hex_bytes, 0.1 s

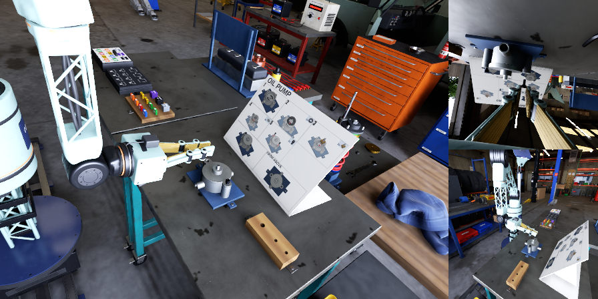R 21 516 664, 81 17 56, -57 0 82, 12. Base. Camera 631, 10 61 79, 99 -16 0

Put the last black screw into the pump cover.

8257FE802800800800FFA800800800
